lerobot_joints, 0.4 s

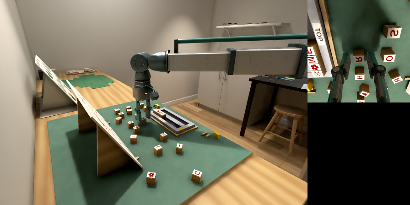R joints 47 88 164 180 0 -88 -138, 593 -591 52, 0 0 -100, 100 0 0, 32. Torso joints 641. Base. Camera 899 -44 370, -51 -77 -38, -83 55 -1
{"j1.pos": 47.4, "j2.pos": 87.7, "j3.pos": 163.7, "j4.pos": 179.6, "j5.pos": 0.1, "j6.pos": -87.8, "j7.pos": -137.6, "grip.pos": 33, "t1.pos": 641.3, "forward.pos": 0.0, "left.pos": 0.0, "turn_left.pos": 0.0}

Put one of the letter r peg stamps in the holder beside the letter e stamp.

{"j1.pos": 47.4, "j2.pos": 87.0, "j3.pos": 164.0, "j4.pos": 179.8, "j5.pos": 0.1, "j6.pos": -87.1, "j7.pos": -137.1, "grip.pos": 13, "t1.pos": 641.3, "forward.pos": 0.0, "left.pos": -0.2, "turn_left.pos": 0.0}
